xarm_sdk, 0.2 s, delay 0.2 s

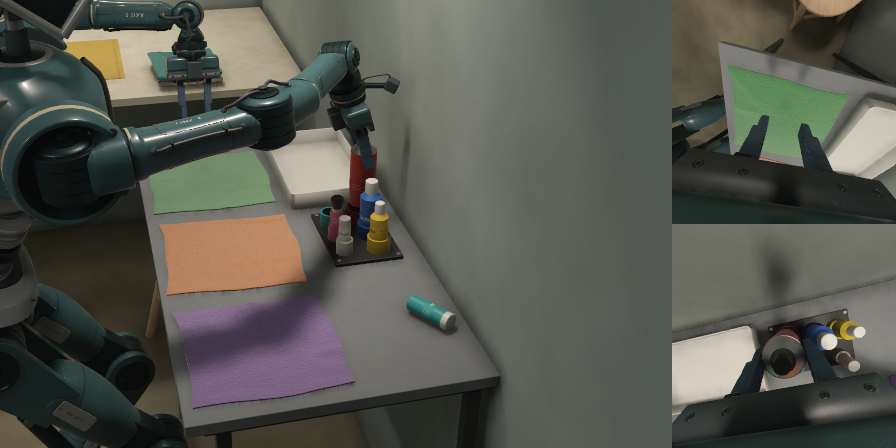R 633 -20 150, 25 -5 -97, -18 -98 0, 51. L 416 371 121, -5 -25 -97, 98 -17 -1, 42. Base. Camera -116 -1473 947, 37 78 -50, 91 -42 2
right.set_servo_cartesian([633.0, -19.7, 149.6, 179.8, -15.0, -10.1])
right.set_gripper_position(395)
left.set_servo_cartesian([415.6, 371.0, 120.8, -179.4, 14.7, 80.2])
left.set_gripper_position(323)
base.move(0.0, 0.0, 0.0)

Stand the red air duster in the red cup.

right.set_servo_cartesian([631.1, -20.8, 145.2, 179.8, -15.1, -10.1])
right.set_gripper_position(310)
left.set_servo_cartesian([415.5, 371.0, 120.9, -179.4, 14.7, 80.2])
base.move(-0.1, 0.0, 0.0)
